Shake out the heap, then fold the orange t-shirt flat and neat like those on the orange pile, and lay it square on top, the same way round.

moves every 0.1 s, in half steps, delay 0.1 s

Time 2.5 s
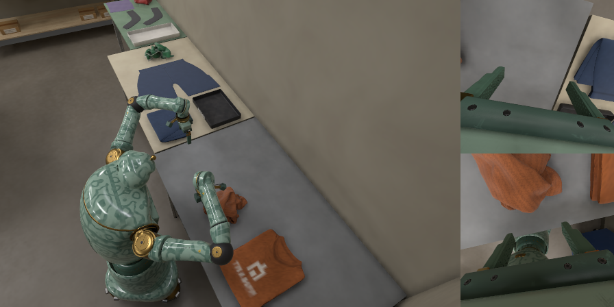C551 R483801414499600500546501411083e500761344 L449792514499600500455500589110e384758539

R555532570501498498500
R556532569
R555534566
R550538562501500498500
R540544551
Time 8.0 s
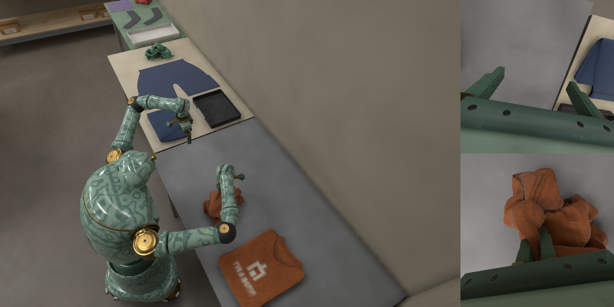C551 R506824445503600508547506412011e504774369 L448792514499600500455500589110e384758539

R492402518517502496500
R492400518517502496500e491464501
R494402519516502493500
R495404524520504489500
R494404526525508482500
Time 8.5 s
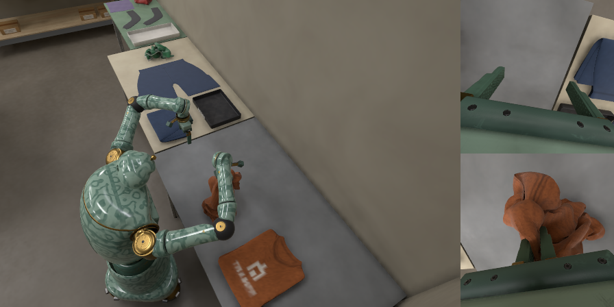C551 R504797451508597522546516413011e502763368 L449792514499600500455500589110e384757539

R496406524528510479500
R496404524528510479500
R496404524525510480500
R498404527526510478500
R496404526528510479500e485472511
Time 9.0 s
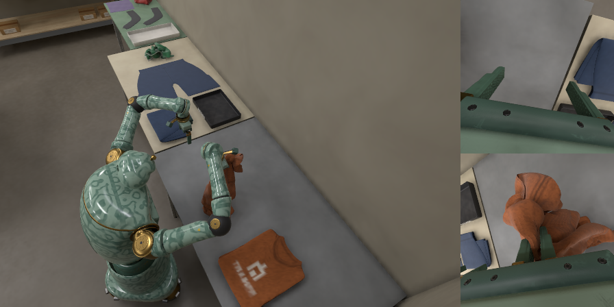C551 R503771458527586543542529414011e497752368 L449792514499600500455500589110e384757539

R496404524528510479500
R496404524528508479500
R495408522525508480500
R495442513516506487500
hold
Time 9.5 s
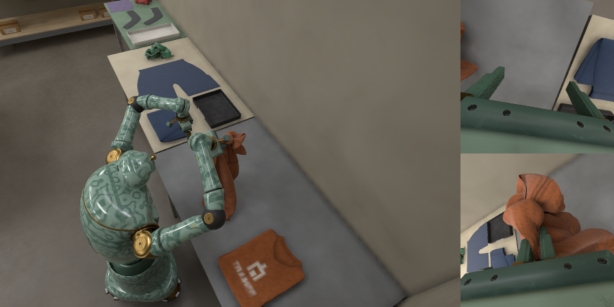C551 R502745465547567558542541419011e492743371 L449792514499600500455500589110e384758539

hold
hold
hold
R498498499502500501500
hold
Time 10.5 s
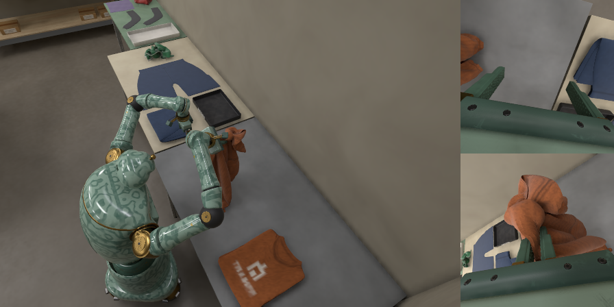C551 R502740465549564559542542420011e490739370 L448790514499600500455500589110e384755538

R497460497e482458491 L498460499e492456488
R497454497e481454494 L498454499e495452487
R496446498503500499500e478448495 L499448497e493446484
R496454498e483454495 L497454497e495452487
R498460499e486460497 L498460499e495458491
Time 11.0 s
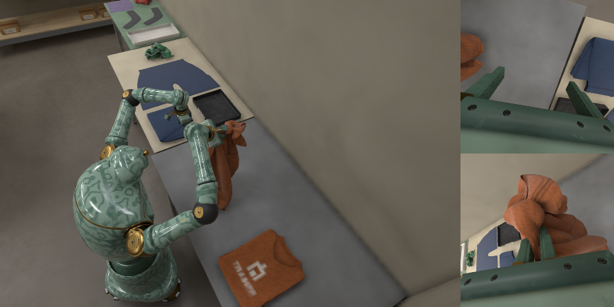C551 R501729465549564560542543420011e485727368 L448778514499600500455500589110e382742534

R500460500e486458498 L500460500e496456490
R500458500e484456498 L500458500e494454489
R497460497e486460498 L498462499e495458491
R499462497e488462497 L498464499e495460491
R500464500e487462499 L500464500e495460491
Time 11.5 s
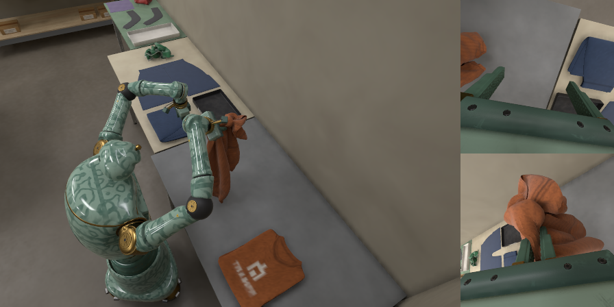C551 R501718465549563560542543420011e481715367 L448767514499600500455500589110e380729531

R498462499e487462499 L500464500e497462492
R498462499e489464500 L498462499e497462492
R498462499e489462500 L498460499e497460492
R499460497e489460500 L498462499e497458492
R499460497e489460500 L499462497e497458492
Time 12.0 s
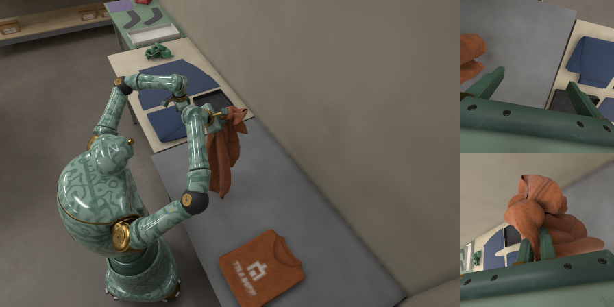C551 R501708465549563560542543420011e477705367 L448757514499600500455500589110e379718529

R498462499e489460500 L499462497e497460492
R500462500e489460500 L500462500e497460492
R500460500e489460500 L499460502e497460492
R498460499500500500500e489462500 L500460500e499460493
R498460499e491462501 L498462499e499460493
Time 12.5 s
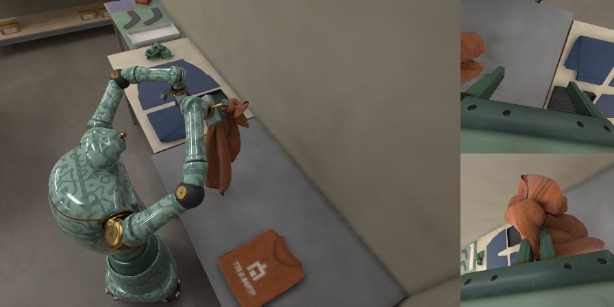C551 R502697465549563560542543420011e474694366 L448746514499600500455500589110e379707527

R499458497e491460501 L498460499e497458492
R499460497e491460501 L500460500e499458493
R500462500e491460501 L501462498e499460493
R500462500e492462499 L501464498e498462495
R498460499e492462499 L498462499e498460495
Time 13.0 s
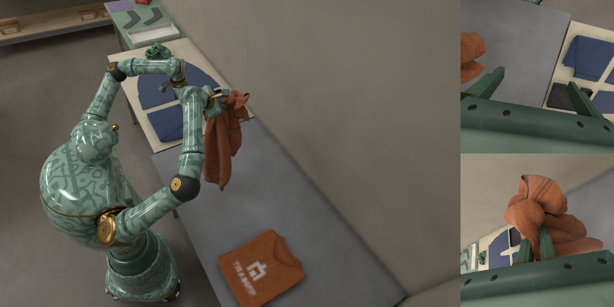C551 R502687465549564560543542420011e471683367 L448736514499600500455500589110e378696525

R498462499e494462500 L498462499e498460495
R501460498e493460501 L500458500e500458494
R501458498e491460501 L500458500e500460494
R498464499e493462501 L498466499e500464496
R498464499e493464501 L498466499e500464496
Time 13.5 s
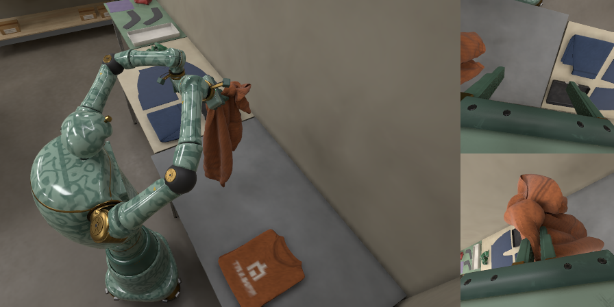C551 R502676465549564560542542420011e469672367 L448725514499600500455500589110e378684523

R500464500e495464502 L500464500e500464496
R500464500e496464500 L500464500e502464496
R500464500e496462500 L501464498e500462496
R499462497e494460500 L499462497e500460496
R499464497e496462500 L498464499e500462496
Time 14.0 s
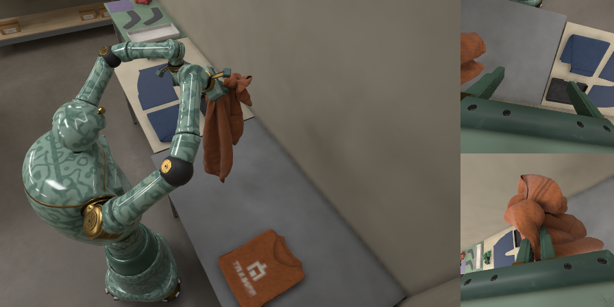C551 R502667465549564560543542420011e467662367 L449716514499600500455500589110e378674522

R498470499501500503500e498466499 L500472500e501468498
R500478500e501470498 L500480500e500474500
R500486500e501480498 L500486500e500482500
hold
L498498499
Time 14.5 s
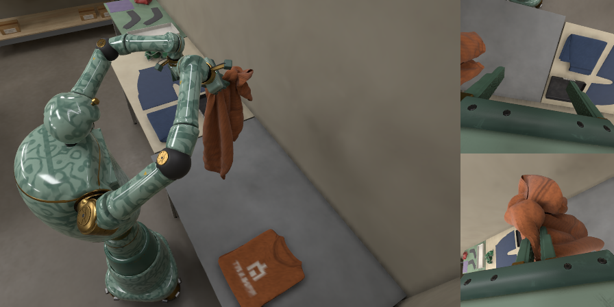C551 R502660465548564560542543420011e467654366 L449709514499600500455500589110e378666521

hold
hold
hold
hold
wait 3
R501600498
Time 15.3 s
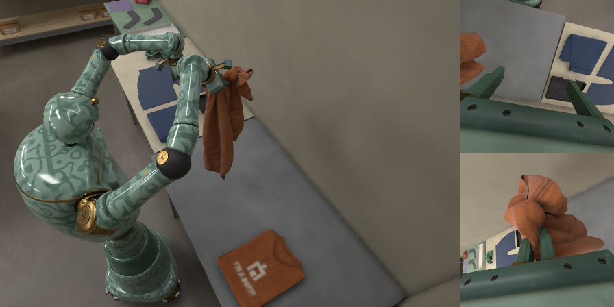C551 R502660465548564560542543420011e467654366 L449709514499600500455500589110e378666521

R501678498
R503552497
R501382498499500502500
R490452498
R487610501 L491498501500500500500
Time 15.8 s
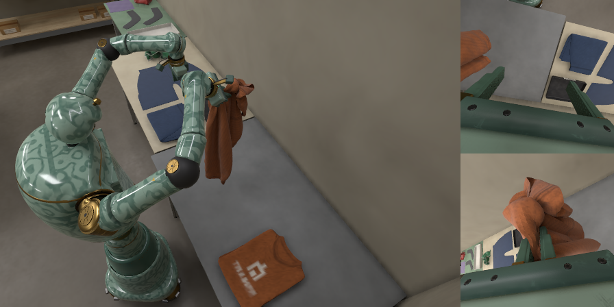C551 R504669465548564559542543420011e470656364 L450709514499600500455500589110e378666521

R503544499501500498500
R510388497
R497458497
R485612500
R496542500 L496498500
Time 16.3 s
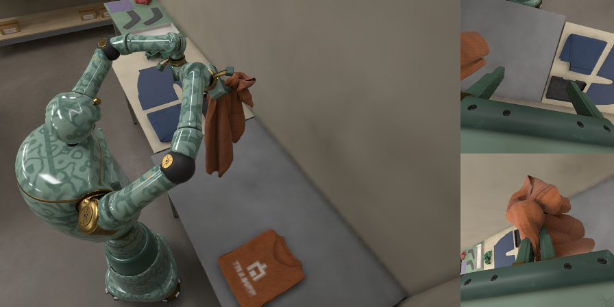C551 R503670465549565559542542419011e470656364 L449709514499600500455500589110e378666521

R505376498
R499360497
R487440499
hold
R503502499502500501500
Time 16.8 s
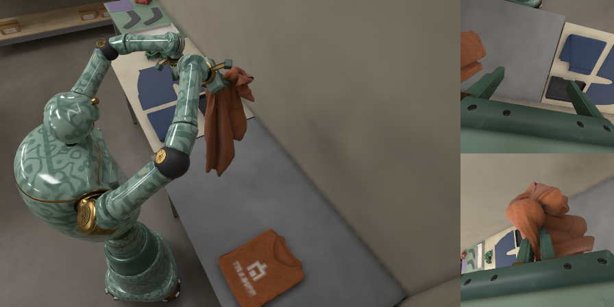C551 R502660465549564559542542420011e466652366 L448709515499600500455500589110e378666521

hold
hold
hold
hold
R496496498
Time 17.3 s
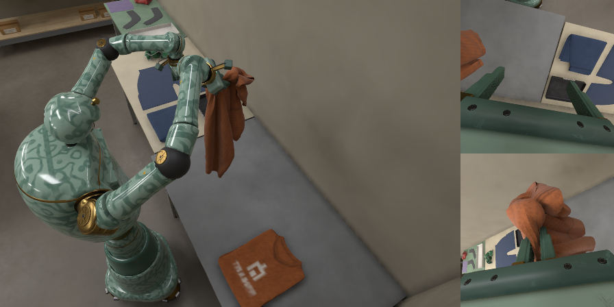C551 R502660465549564559542542420011e466653366 L449709514499600500455500589110e378666521

R498496499
hold
R496498498
hold
hold
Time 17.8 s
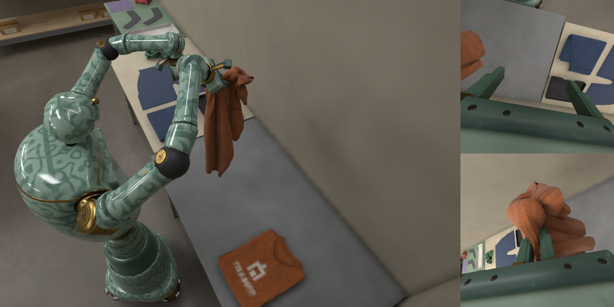C551 R502660465549564559542542420011e466652366 L449709515499600500455500589110e378666521

hold
E501494
E506473
E512444
E517420
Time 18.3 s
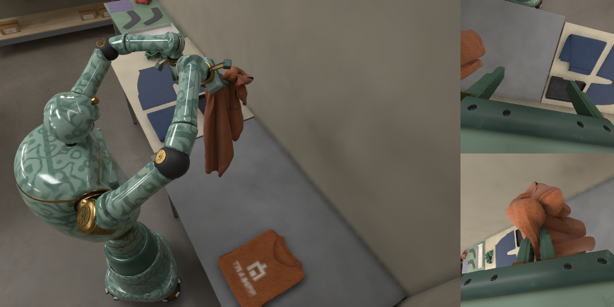C551 R502660465549564559542542420011e466652366 L449709515499600500455500589110e378666521

E518415
E514433
hold
hold
hold
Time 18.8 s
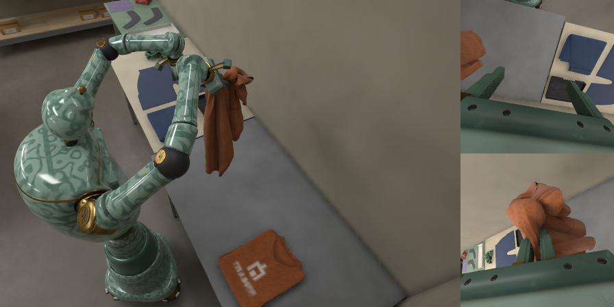C551 R502660465549564559542542420011e466652366 L449709515499600500455500589110e378666521

hold
hold
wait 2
L499526497504508488500
L499554493506516476500
L497562492506518471500
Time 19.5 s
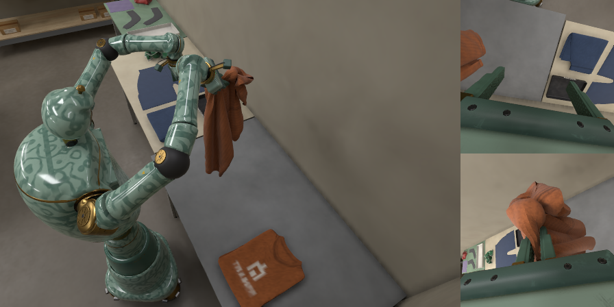C551 R502660465549564559542542420011e466652366 L449711514502600501457500590110e376668523

L499560493507518470500
L500560491505518469500
L500558491505518469500
L500558491507518470500
L498558490506518471500
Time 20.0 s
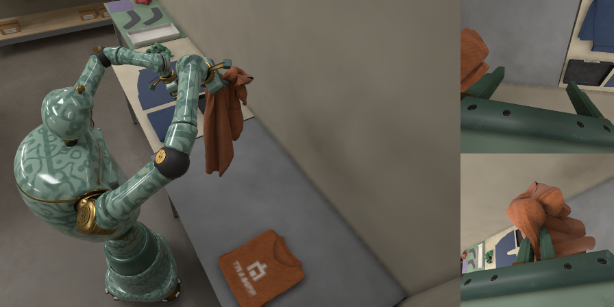C551 R502660465549564559542542420011e466652366 L449729512531595504474505596110e363684532

L498560490506518471500
L498558490507518470500
L498558490507518470500
L498558490506518471500
L499558488506518471500
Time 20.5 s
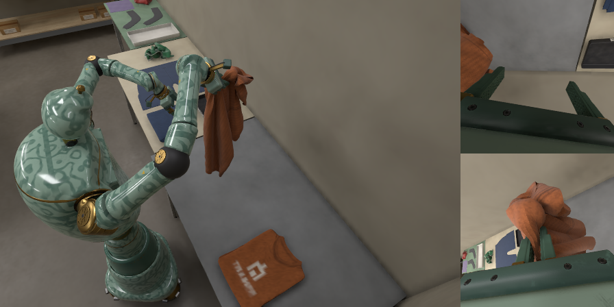C551 R502660465549564559542542420011e466652366 L449745510556583502491503600110e350698534

L501560485504520471500
L505562478500520470500
L509562473496520473500
L513562471493522474500
L516564470491522473500
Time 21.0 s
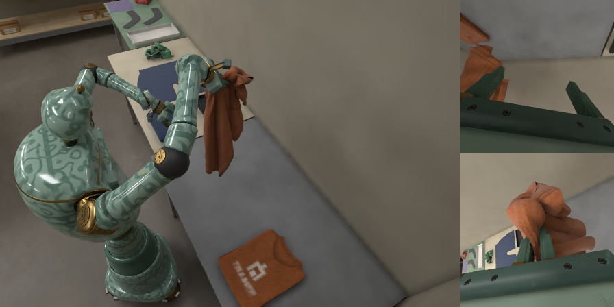C551 R502660465549564559542542420011e466652366 L450761505576565491510501599110e343707534

L517564468491522475500
L515564467491524475500
L515564467493522474500
L513566466492522476500
L512564468491522475500
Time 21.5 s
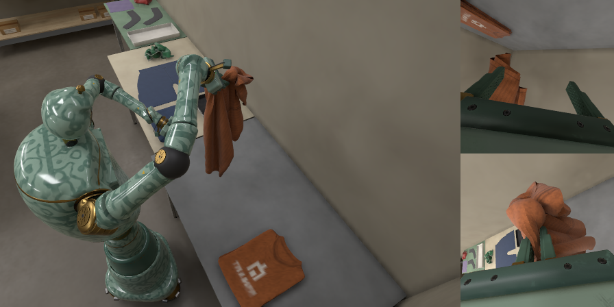C551 R502660465549564559542542420011e466652366 L455778496585543469533503594110e346723531

L514562469491520473500
L514564469491520473500
L511558470491520477500e536568460
L506534480496512487500
L501510494
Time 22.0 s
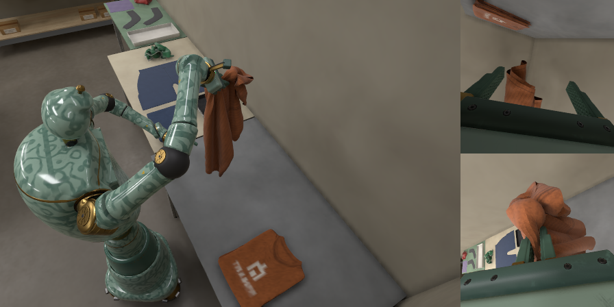C551 R502660465549564559542542420011e466652366 L458795487584519449552500585110e354743522

hold
hold
hold
hold
hold
hold
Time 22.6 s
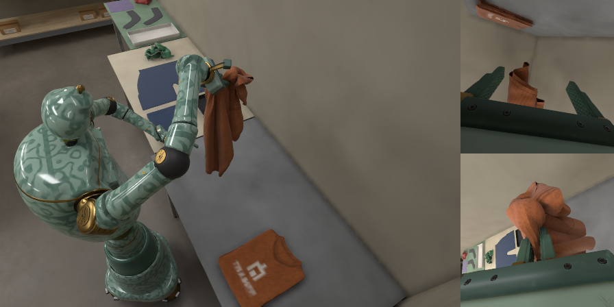C551 R502660465549564559542542420011e466652366 L458797486583518448553500585110e354745521

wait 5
L526480502493508492460
L551460506485516485460
L559452508485518485465
L561452509486518484500
L559452508484518483500
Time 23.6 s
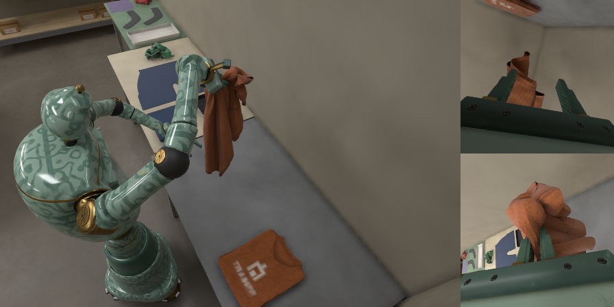C551 R502660465549564559542542420011e466652366 L467790488579506439561502579068e365745520

L557452507484518483500
L554454508486516484500
L554458508488514485500
L545466508489512487500
L529472504491508491500
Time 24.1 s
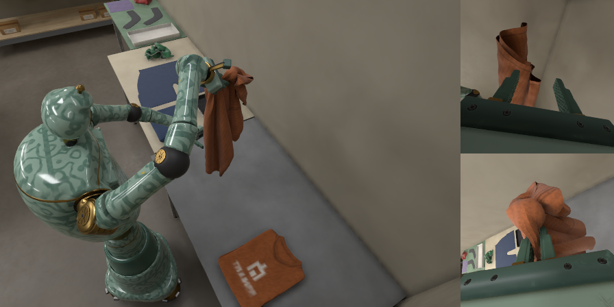C551 R502660465549564559542542420011e466652366 L483778490567485428573501568060e391745508

L512482499
hold
hold
hold
hold
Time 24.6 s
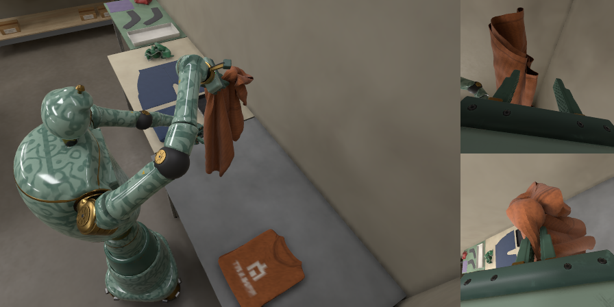C551 R502660465549564559542542420011e466652366 L487774491564480426576501565060e403744497

hold
hold
hold
hold
hold
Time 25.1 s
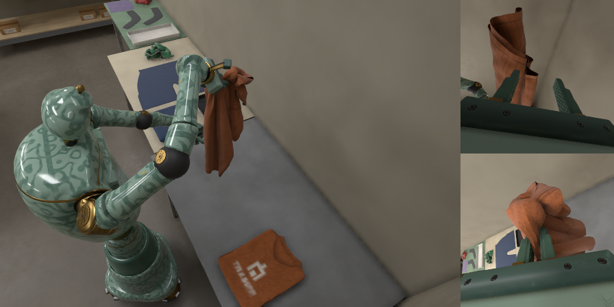C551 R502660465549564559542542420011e466652366 L487774491564480426576501565060e403744497

L498498499
hold
hold
hold
hold
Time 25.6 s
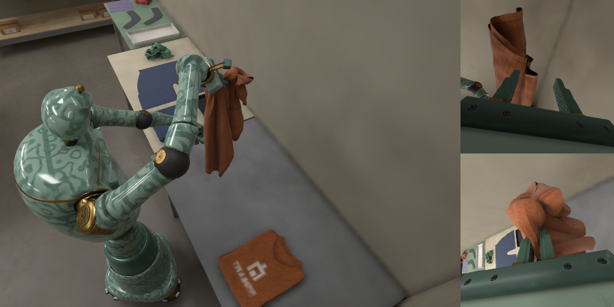C551 R502660465549564559542542420011e466652366 L487774491564479426576501565060e403744497

hold
hold
hold
hold
L513478484498504499481e500494509
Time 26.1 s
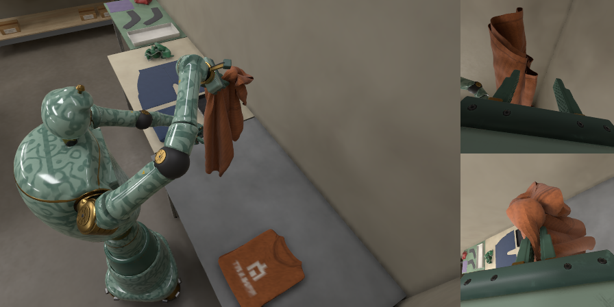C551 R502660465549564559542542420011e466652366 L487774491564479426576501565060e403744497

L526458471496506495500e508486506
L531454467497506494500e521484490
L529460466496506495500e527486478
L526468468
L522478471
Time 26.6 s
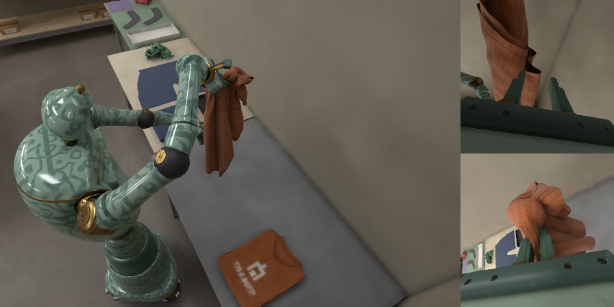C551 R502660465549564559542542420011e466652366 L494765483559475423579500561041e406741496

L520484474
L517488475
L518490473
L516490474
L508494484
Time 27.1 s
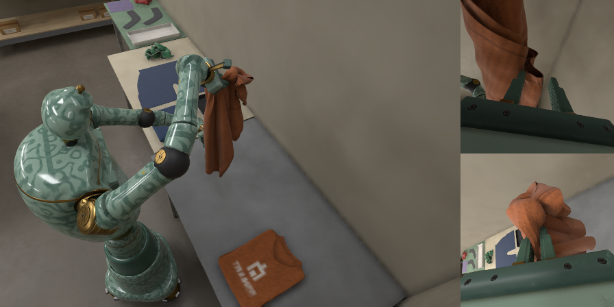C551 R502660465549564559542542420011e466652366 L500761476559474424579501561041e407740496

hold
hold
L500498500
hold
hold
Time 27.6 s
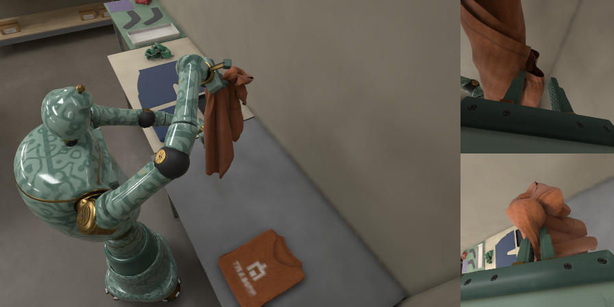C551 R502660465549564559542542420011e466652366 L500760475559474424579501561041e407740496

hold
hold
hold
hold
hold
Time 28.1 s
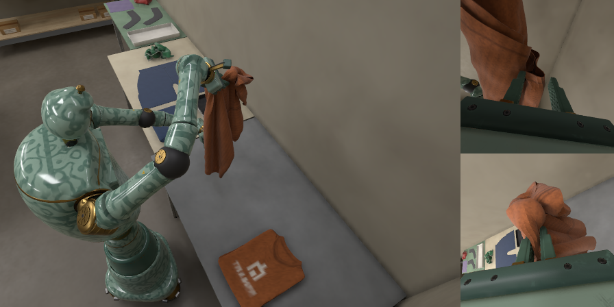C551 R502660465549564559542542420011e466652366 L500760475559474424579501561041e408740496

hold
hold
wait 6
L503500495500500500460
L506502489
L505500491
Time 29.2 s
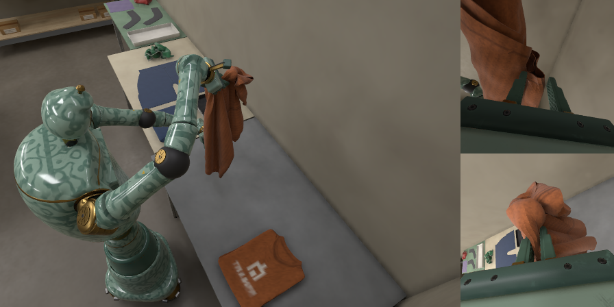C551 R502660465549564559542542420011e466652366 L501761474559474424579501561020e408740495

hold
hold
hold
hold
hold
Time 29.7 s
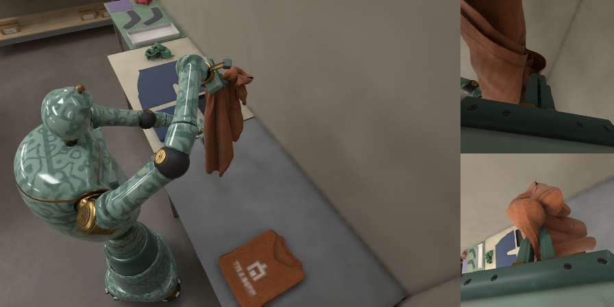C551 R502660465549564559542542420011e466652366 L501761473559474424579501561002e409740494

hold
hold
hold
hold
hold
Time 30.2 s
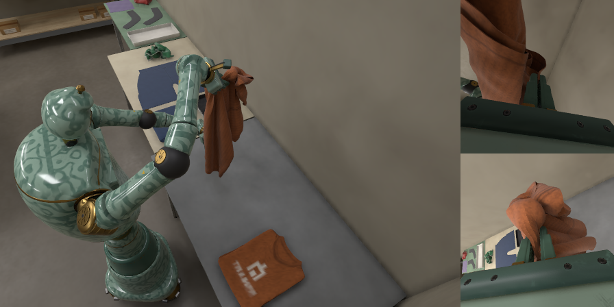C551 R502660465549564559542542420011e466652366 L501761473559474424579501561002e409740494

hold
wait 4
R503500490 L488488514507500504500
R507504483 L479474527515502510500
R506506480 L470468536519502515500
R508508475 L465462541523502516500
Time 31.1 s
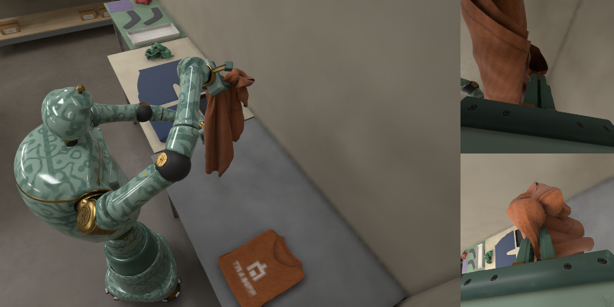C551 R503661463549564560542542420011e467653364 L499757477560483422579500561002e403738503

R512510468 L460454547527502518500
R515510467e517514473 L458452550527502521500
R514510469 L459452553527504521500
R513512471 L460452551528504519500
R514514469 L463450546528502519500
